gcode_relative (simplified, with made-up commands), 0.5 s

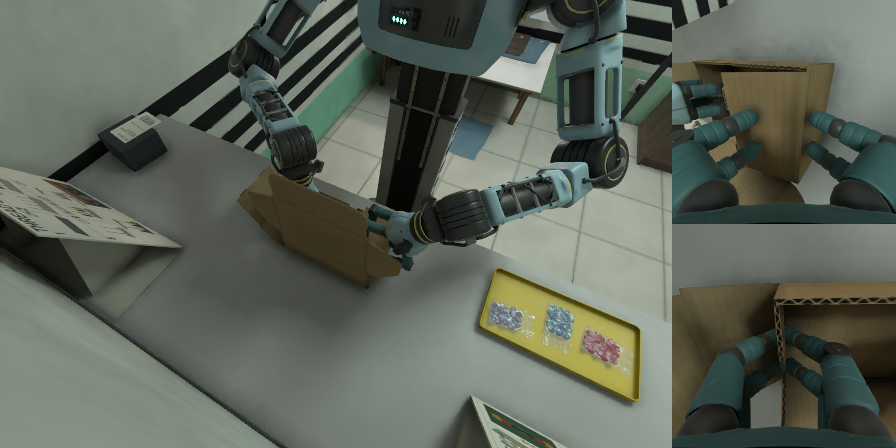R 445 -111 26, 6 0 -100, 2 100 0, 0, tips 18 -7 130, 19 6 130, -19 7 128, -19 -7 127. L 444 77 74, -1 -58 -82, 1 82 -58, 46, tips 19 30 114, 19 -32 115, -19 -31 115, -19 30 114. Base. Camera 792 179 653, -50 -28 -82, -48 88 -1

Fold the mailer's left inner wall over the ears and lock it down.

T2 G91 G1 X0.2 Y4.3 Z-20.6 A20.5 B-0.5 C-0.2 S36.6
T2 M100 (thumb) 0.0 -0.2 -1.0
T2 M100 (index) 0.0 5.1 -4.1
T2 M100 (middle) 0.0 4.5 -3.6
T2 M100 (ring) 0.0 -0.1 0.4
